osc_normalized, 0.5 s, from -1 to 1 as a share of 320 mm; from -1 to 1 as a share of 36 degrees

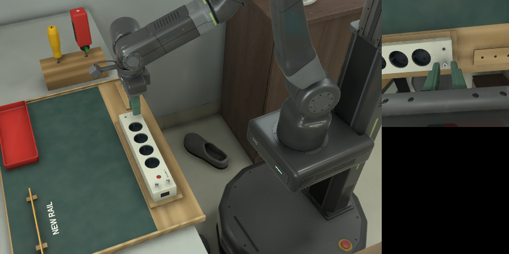R 516 -170 80, 0 0 -100, -8 -100 0, 19. Camera 789 701 910, -32 -63 -71, -89 45 0

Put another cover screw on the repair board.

[0.000, 0.003, -0.027, 0.000, 0.000, 0.000, 1.00]
